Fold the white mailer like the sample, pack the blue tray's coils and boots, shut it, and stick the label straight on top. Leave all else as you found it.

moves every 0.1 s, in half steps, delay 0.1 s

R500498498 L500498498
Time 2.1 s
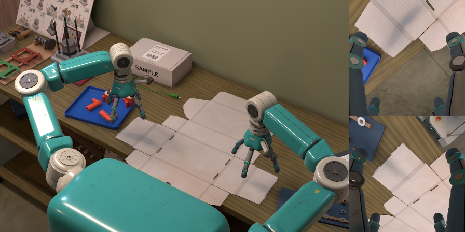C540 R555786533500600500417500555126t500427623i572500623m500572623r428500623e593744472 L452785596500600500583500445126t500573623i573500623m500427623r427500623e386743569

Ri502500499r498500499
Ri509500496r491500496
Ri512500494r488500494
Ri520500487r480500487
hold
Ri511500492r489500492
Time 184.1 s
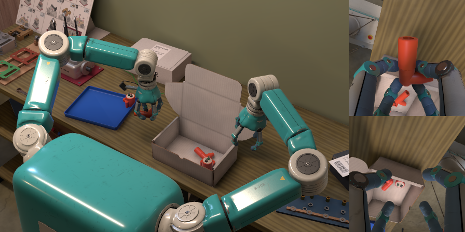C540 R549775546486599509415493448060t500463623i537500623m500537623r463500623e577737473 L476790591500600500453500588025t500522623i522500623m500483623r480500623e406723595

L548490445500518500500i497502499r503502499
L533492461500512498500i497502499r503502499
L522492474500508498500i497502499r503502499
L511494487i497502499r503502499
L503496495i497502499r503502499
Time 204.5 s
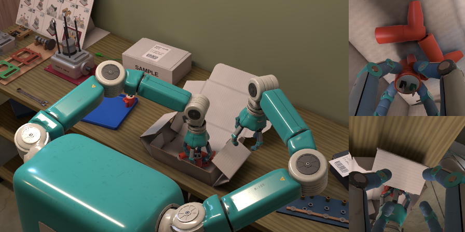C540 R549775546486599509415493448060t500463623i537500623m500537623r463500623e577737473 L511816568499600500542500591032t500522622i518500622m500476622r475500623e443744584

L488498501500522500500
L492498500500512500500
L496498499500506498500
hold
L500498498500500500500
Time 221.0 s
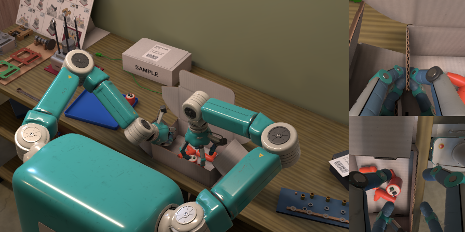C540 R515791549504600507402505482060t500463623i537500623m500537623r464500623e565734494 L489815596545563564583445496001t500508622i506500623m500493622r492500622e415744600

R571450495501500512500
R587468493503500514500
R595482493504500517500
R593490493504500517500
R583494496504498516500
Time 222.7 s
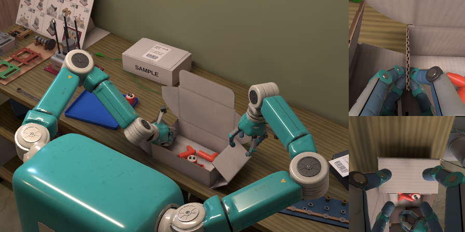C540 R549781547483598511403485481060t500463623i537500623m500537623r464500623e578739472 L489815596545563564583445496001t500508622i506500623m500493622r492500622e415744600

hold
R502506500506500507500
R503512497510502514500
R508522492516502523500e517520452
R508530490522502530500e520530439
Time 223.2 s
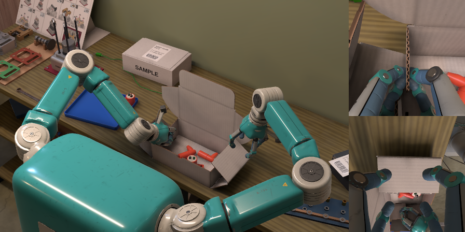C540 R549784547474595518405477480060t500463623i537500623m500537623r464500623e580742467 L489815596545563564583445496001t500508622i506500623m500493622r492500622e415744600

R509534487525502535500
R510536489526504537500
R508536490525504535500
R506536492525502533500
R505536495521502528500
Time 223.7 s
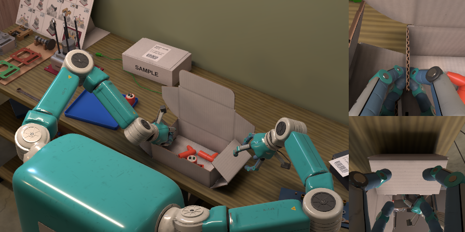C540 R551793544447575540415453474060t500463623i537500623m500537623r464500623e584754451 L489815596545563564583445496001t500508622i506500623m500493622r492500622e415744600

R502536500516502523500
R497536503513500519500
R495536503513500517500
R493534504512500516500
R491532506512500514500e499530496
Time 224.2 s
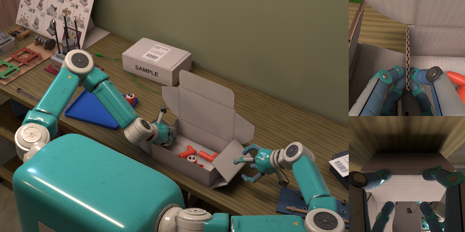C540 R550802544435559548424443468060t500463623i537500623m500537623r464500623e584763447 L489815596545563564583445496001t500508622i506500623m500493622r492500622e415744600

R486522512509500510500
R482514517506500507500
R476502518
R474492519498500499500
R474482521492500492500
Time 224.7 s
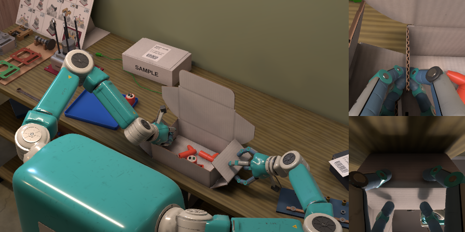C540 R545806548432552551428440465061t500463623i537500623m500537623r464500623e584769449 L489815596545563564583445496001t500508622i506500623m500493622r492500622e415744600

R474480521488500486500
R474480521487500483500
R472482521487500483500
R473490523487500483500
R475498523489500482500e494472543
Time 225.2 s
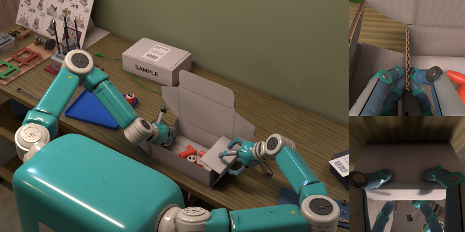C540 R538802554441567544419448472061t500463623i538500623m500537623r464500623e584761459 L489815596545563564583445496001t500508622i506500623m500493622r492500622e415744600

R476506520493500479500e492468541
R476512520494502475500i497500500
R480512519492502469500t500501500i498500500m500499500r502500500
R484514517489502464500t500506499i490500499m500491499r509500498
R489512515490504459500
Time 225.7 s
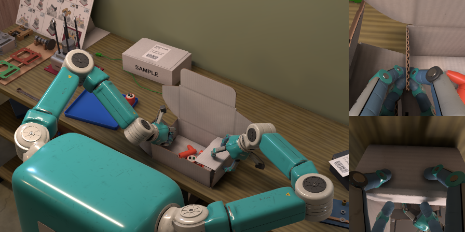C540 R534804557459582540409466476061t500463623i539500623m500537623r465500623e582753467 L489815596544563564583445496001t500508622i506500623m500493622r492500622e415744600

R491512515489504457500i492500499m500491499
R493512512489506457500t500504500i493500499r503500500
R497512511492508459500t500505500i492500499m500493499r505500500
R499512511494510458500t500504500i494500499m500495499r503500500
R499514511495510456500t500502500i497500500m500498500r501500500e465474556
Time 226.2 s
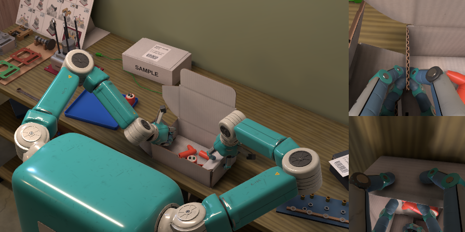C540 R534807559500595533401505485045t500470622i531500622m500529622r475500621e574743484 L489814596544562564583444496001t500508622i506500623m500493622r492500622e415744600

R500514508499510457500t500499500i500499500m500500501r498500500e462478555
R503514505502512458500t500498501i502499501m500502501r496500501e463484550
R509512502504512460500t500498501r496500501
R512510499505512464500t500495500i503500500m500503500r493500501
R516508492505510470500t500494500i505500500m500506500r491500501
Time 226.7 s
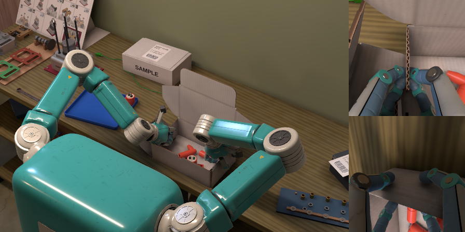C540 R536810560537587533409541496052t500468623i532500623m500533623r470500622e565738496 L488814596544562564583444496001t500508622i506500623m500493622r492500622e415744600

R519506487502508477500r493500501
R519504485499508482500m500504501
R516504483500508484500
R513504486501506487500
R514504488500504492500
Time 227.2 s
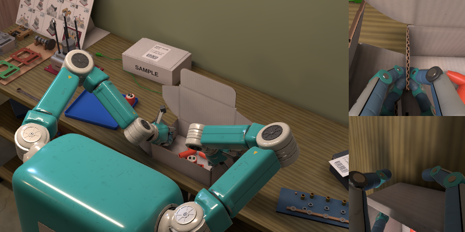C540 R539811557553578532417555504064t500463623i536500623m500541623r461500623e562738499 L488814596545562564583444496001t500508622i506500623m500493622r492500622e415744600

R513502493499504494500m500497500
R513502495m500495500
Rm500494500r504500500
R511502495498502499500m500493500
Rr505500499
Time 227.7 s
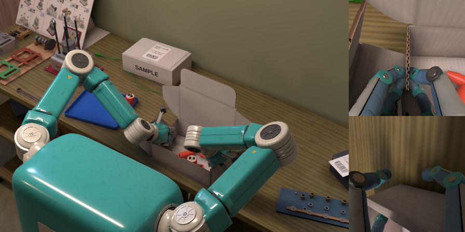C540 R540811557555577532418556504065t500463623i536500623m500541623r460500624e562738499 L489814596545562564583444496001t500508622i506500623m500493622r492500622e415744600

R511506495m500492499r506500499
R512508497m500491499
R512512497m500490499r507500499
R510516498
R509518496m500490499r507500499
R511518495m500491500
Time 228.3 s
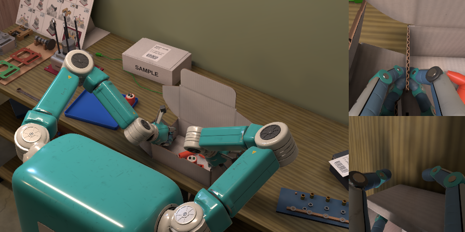C540 R539812557555577532418556505062t500463623i536500623m500539623r462500623e562739500 L489814596545562564583444496001t500508622i506500623m500493622r492500622e415744600

R511518495m500491500
R511518495
R511520495r507500500
R511522495
R511524495
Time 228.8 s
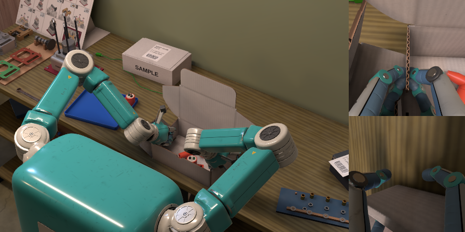C540 R539814557554578532417556504059t500463623i536500623m500536623r463500623e562740500 L489814596545562564583444496001t500508622i506500623m500493622r492500622e415744600

R511528495
R511532495m500494500
R513534495m500495500
R513536495m500496500
R513536495r504500499
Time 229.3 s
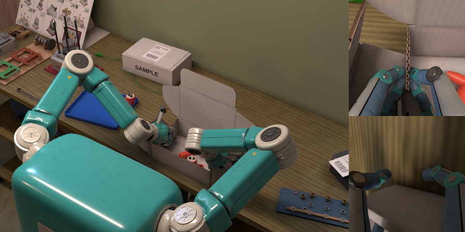C540 R539815557552579532416554503058t500463623i536500623m500534623r464500623e563741500 L489814596545562564583444496001t500508622i506500623m500493622r492500622e415744600

Rm500497500
Rm500498500
hold
R513534495m500499501r503500500
Rt500503500i496500500m500498500r502500500
Rt500504500m500499500r501500500
R512532497501502489500t500504501i496500501m500499500r501500500
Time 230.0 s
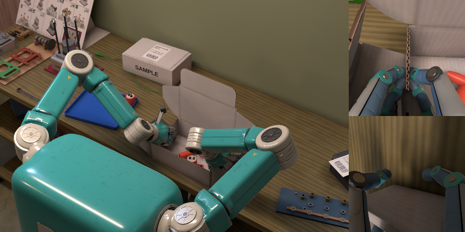C540 R539815557551580531415553503057t500465623i535500623m500535623r464500623e563741500 L489814596545562564583444496001t500508622i506500623m500493622r492500622e415744600

R510530498502502491500t500504501i496500501r501500500
R508526498502502493500t500504500i496500500m500499500r501500500
R506524499502500493500t500506500i494500500 L499522502504500499500
R504520499502500493500t500506500i494500500r501500500 L499522502502500500500
R502518501503500495500t500505500i495500500 L499520504499500502500
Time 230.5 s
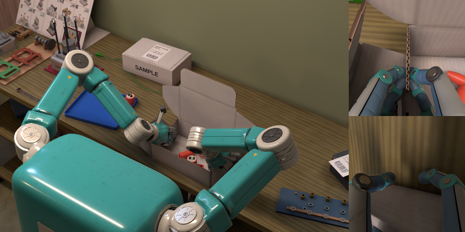C540 R539815557550581530414552502050t500472623i528500623m500535623r463500623e563741499 L489814596544562564583445497001t500508622i506500623m500493622r492500622e415744600

R500516502505498497500t500505500i494500500 L499518502493500506500
R500516502506496499500t500505500i494500500 L500516502488502509500
R499516502506496499500t500505500i494500500 L500514502483502513500
R500516502508496500500t500505500i494500500 L502512500479502514500
R500516502508496500500t500505500i494500500 L501510498477502514500
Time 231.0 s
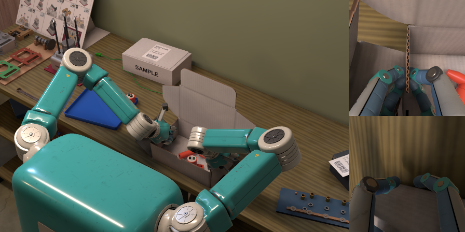C540 R538815557546583533413549500041t500480623i520500624m500534623r464500623e565741498 L489814597540571558587450502001t500507621i506500623m500493623r492500622e414741600

R500516502508496500500t500505500i494500500 L501508498475502517500
R500516502508494500500t500505500i494500500 L503506495475502517500
R500516500508494500500t500505500i494500500 L503506495475502515500
R500516500508494500500t500505500i494500500 L502504493477502514500
R502516500508496500500t500506500i493500499 L504504493482502511500
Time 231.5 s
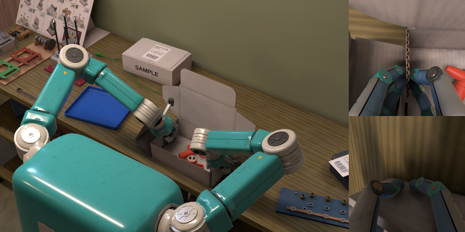C540 R537815558540583538410544498033t500488623i512500624m500534623r464500623e567742495 L489814597530586543592463510000t500507621i506500623m500493623r492500622e413738599

R500516500508496500500t500506500i493500499 L504504493485502506500
R500516500508496500500t500506500i497500499
Rt500507496i489500494m500489498r511500498
Rt500519486i473500479m500471488r529500489 L502506491
Rt500527476i462500463m500459476r541500477
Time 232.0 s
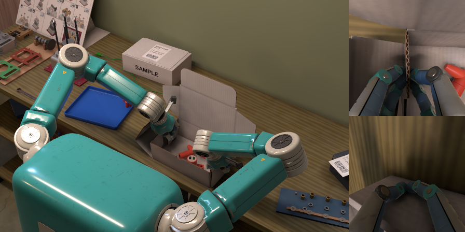C540 R537816558537583541409542497023t500493624i507500623m500530623r470500622e568742494 L489814597526589538593467513000t500507621i507500624m500493623r492500622e413738599

Rt500527475i463500460m500465476r534500478
Rm500471480r528500481 L500506492494504501500
Rt500526477r528500482
Lt500479485i466500470m500532472r531500474
Lt500492496i486500492m500513493r512500493
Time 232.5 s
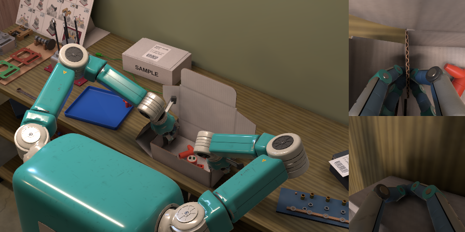C540 R537816558536583542409541496011t500495622i505500622m500519619r480500619e568742493 L489814597526589538594467512000t500507621i507500624m500493623r492500622e413738599

R498512500t500526476 L500504492494502501500t500501500i501500500m500499500r499500500
Lt500502500i502500500m500498500r498500500
R498514500 L500502498498500500500t500503499i503500499m500497499r497500499
R498516500 L500500500t500503499i503500499m500496499r496500499
L500496500502498501500t500514501i515500499m500485500r487500500
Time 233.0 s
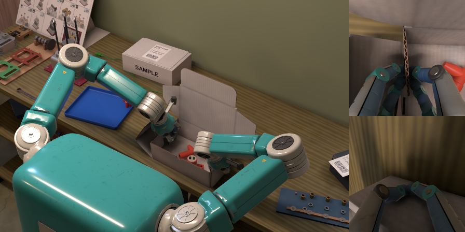C540 R537816558536583542409541496011t500495621i505500622m500519619r480500619e568742493 L489814596526589537594467513008t500511621i511500624m500490623r488500622e413738599

L500488502t500522501i526500498m500474499r476500500
L500482500t500523501i525500499m500475500r477500501
L498472499t500513501i516500500m500484501r485500501
L496464493i506500501m500493501
L495458487499500502500
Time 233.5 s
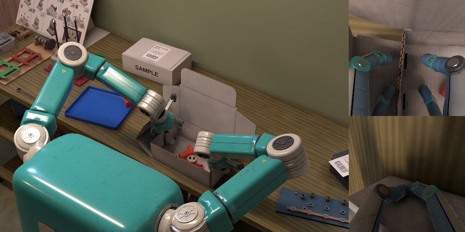C540 R537816558536583542409541496011t500495621i505500622m500519619r480500619e568742493 L489808595526589538594467513059t500536623i536500623m500464623r464500623e412735598

L492458484496500507500t500501500
L493458479493500512500e507470486
L499460473492496517500e520468481
L513466468490490519500
L527474467490486519500
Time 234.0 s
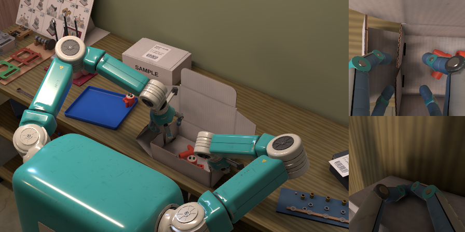C540 R537816558536583542409541496011t500495621i505500622m500519619r480500619e569743493 L489798588514594533596480518060t500537623i537500623m500463623r464500623e416727594

L533478469488480517500
L532478473487474514500
L523472484487466505500
L511466493487460499500
L500462500486454493500
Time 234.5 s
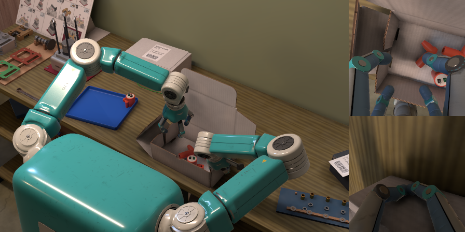C540 R537816558536583542409541496011t500495621i505500622m500519619r480500619e568743493 L495791582498597523589491546060t500537623i537500623m500463623r464500623e427727588

L497462505485450489500e486486501
L492462510485450489500e478482503
L487466514485450489500
L477476522485450489500
L467484531483448492500
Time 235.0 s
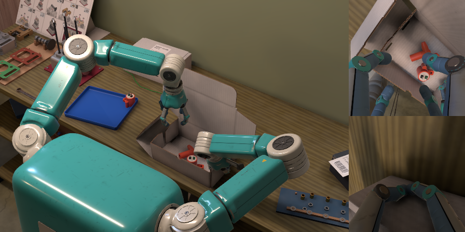C540 R537816558536583543409541496011t500495621i505500622m500519619r480500619e568742493 L492782584501600509557492582060t500537623i537500623m500463623r464500623e420723591

L458492539482450492500
L455496544482450492500e436504522
L452498545482450492500e433504519
L452498545482452492500e432506517
L453500545482454492500
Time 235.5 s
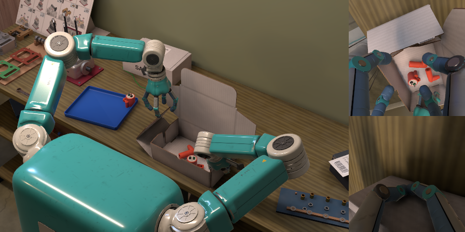C540 R537816558536583542409541496011t500495621i505500622m500519619r480500619e569742493 L480781595509599494513505599060t500537623i537500623m500463623r464500623e403725596

L458500539483458492500
L468500529488468495500
L478498520493478498500
L490498511496490499500
hold
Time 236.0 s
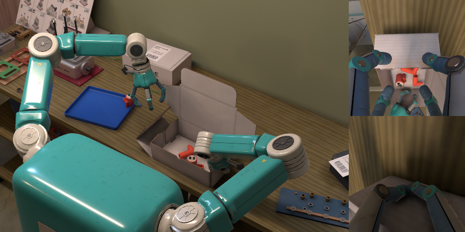C540 R537816558536583542409541496011t500495621i505500622m500519619r480500619e569742493 L472782602516598487487515598060t500537623i537500623m500463623r464500623e392727598

L500498500500500500500
hold
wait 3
L500500502
L500502502
hold
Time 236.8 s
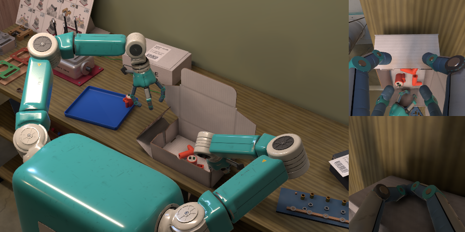C540 R537816558536583542409541496011t500495621i505500622m500519619r480500619e568742493 L472782602517598487487515598060t500537623i537500623m500463623r464500623e392727598

hold
hold
L497504503495500495500
L493514506490500486500
L488524511484498477500
L483534515478498470500
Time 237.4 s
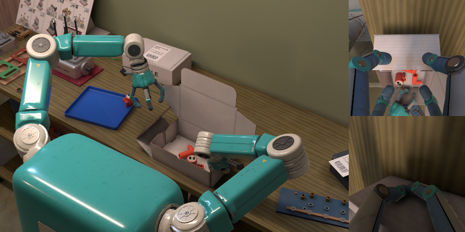C540 R537816558536583543409541496011t500495621i505500622m500519619r480500619e568742493 L472784603523596482488521597060t500537623i537500623m500463623r464500623e387732600

L481538515475500467500e438548509
L481540515473500466500e444550506
L484538512475500467500
L488538511478498470500
L493538506482498476500
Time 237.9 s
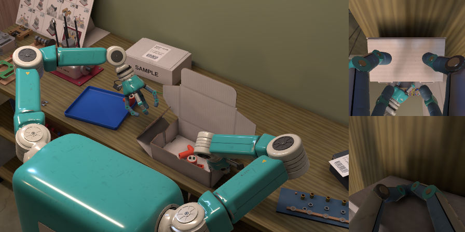C540 R537816558536583542409541496011t500495621i505500622m500519619r480500619e569743493 L468795605550578463498544590060t500537623i537500623m500463623r464500623e373745602

L499538502487500481500
L502536500490500484500
L504534499488500486500
L505532497489500488500
L507530496491500488500
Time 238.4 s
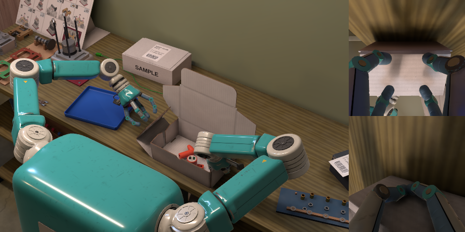C540 R537816558536583543409541496011t500495621i505500622m500519619r480500619e569743493 L468804605562564454506555583060t500537623i537500623m500463623r464500623e370756602

L512524491493500489500e505538503
L519514485494500493500e507538502
L524504482495500495500e509534502
L526496481497500495500
L524486482
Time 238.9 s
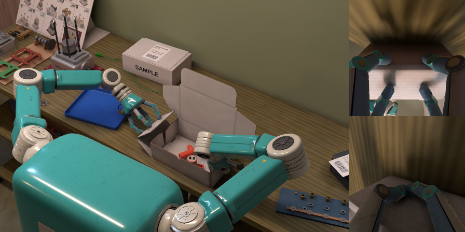C540 R537816558536583542409541496011t500495621i505500622m500519619r480500619e569742493 L473809602566556450510559580060t500537623i537500623m500463623r464500623e372765603

L524480482
L523476484503500505500
L524476482507500511500
L526478481510500514500
L526484481512500516500
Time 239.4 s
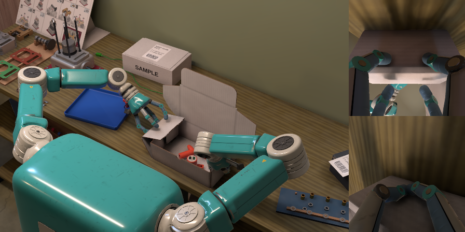C540 R537816558536583543409541496011t500495621i505500622m500519619r480500619e569743493 L480804597564560452508557582060t500537623i537500623m500463623r464500623e377760604

L526492479514500515500
L528502481514500515500
L525508485518498514500i500500499e540464502
L522512488522498513500
L516510490529498517500
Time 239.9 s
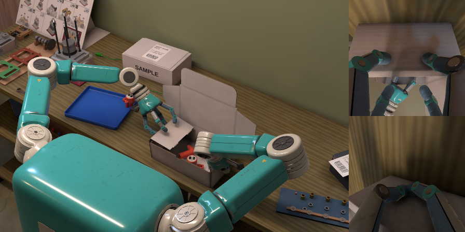C540 R537816558536583543409541496011t500495621i505500622m500519619r480500619e569742493 L486804593555575463500544590060t500537623i538500623m500463623r464500623e387750605

L513510493534496520500i499500500
L513508495536494522500
L511508495536494522500i498500500
L510510498536494522500e557444480
L508512500538492519500e560450477
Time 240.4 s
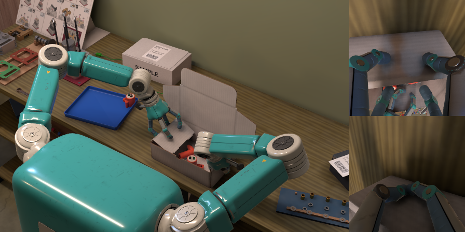C540 R537816558536583543409541496011t500495621i505500622m500519619r480500619e569742493 L489807592539592492490513599060t500537623i538500623m500463623r464500623e400736601

L508512500539490517500
L506512500539490517500
L505512503538488513500t500499500i498500501
L501512506539488509500
L496510507538488505500m500501500
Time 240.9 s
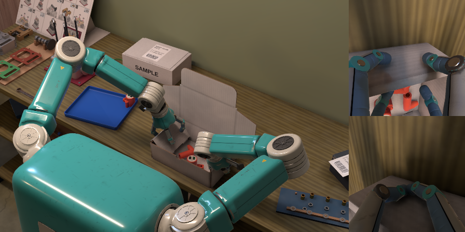C540 R537816558536583543409541496011t500495621i505500622m500519619r480500619e568742493 L490810593524592529482475595060t500537623i537500623m500463623r464500623e416728594

L494508508534488504500i499500500
L488506511528488503500i501500500
L484504512521490503500t500501500
L481504513517492504500
L481502513516492504500m500502499
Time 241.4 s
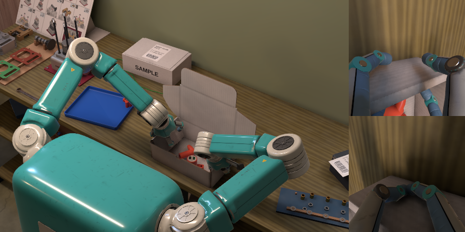C540 R537816558536583543409541496011t500495621i505500622m500519619r480500619e568742493 L487811596517582555474450583061t500537623i536500624m500462623r464500623e424726590

L484502510511494503500
L489500507507496502500
hold
hold
L497502503m500503500
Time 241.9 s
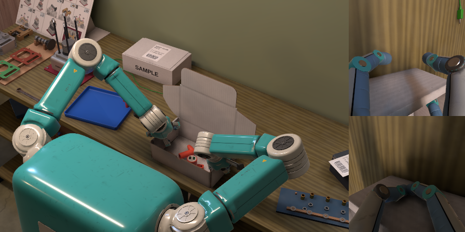C540 R537816558536583543409541496011t500495621i505500622m500519619r480500619e568742493 L485812598514578562472443578061t500537623i536500624m500462623r462500623e425726589

L497506503
L497510503500500500500r502500500
L497512505m500503500r503500500
L497514505r503500499
L495514503
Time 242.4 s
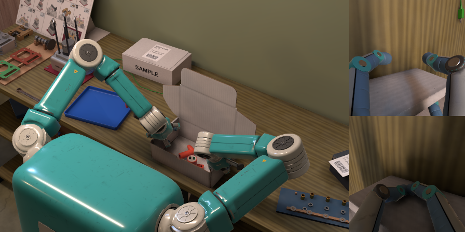C540 R537816558536583543409541496011t500495621i505500622m500519619r480500619e568742493 L485813598514577562472443577060t500537623i536500624m500463623r462500623e426728590

L495514503r503500499
L495516503e508506498
L495518503r504500500
L495520503
L495524503
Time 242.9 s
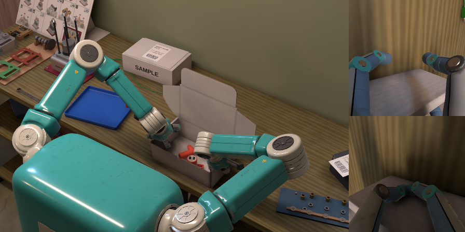C540 R537816558536583543409541496011t500495621i505500622m500519619r480500619e568743493 L485814598514578561472444578059t500537623i536500624m500464623r463500623e426728590

L495528503m500501501
L495532505
L495534505m500500501
L495536505
L493536506
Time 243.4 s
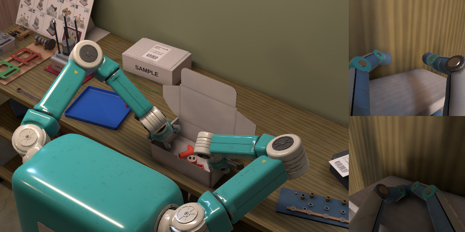C540 R537816558536583543409541496011t500495621i505500622m500519619r480500619e568743493 L485815597514580558473446580059t500537623i536500624m500464624r464500623e425728590

L494536508
Lr502500500
Lm500499499
hold
Lt500503500i504500500m500495499r498500500
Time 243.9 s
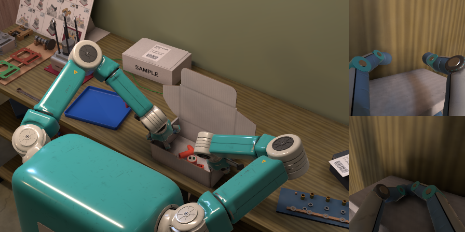C540 R537816558536583543409541496011t500495621i505500622m500519619r480500619e568743493 L485816597513581557474448581060t500537623i536500624m500464623r464500623e425728590

L496532507t500505500i505500500m500494500r495500500
L498528507t500504500r495500500
L498526507m500498500r495500500
L499526504r498500500
L499530504
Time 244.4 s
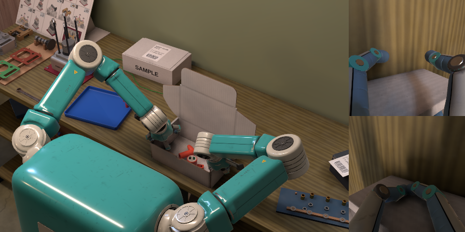C540 R537816558536583543409541496011t500495621i505500622m500519619r480500619e568743493 L485816597513581557474447581069t500541623i541500624m500459623r458500623e425728590

L499532504
L499536504
hold
hold
L499536504
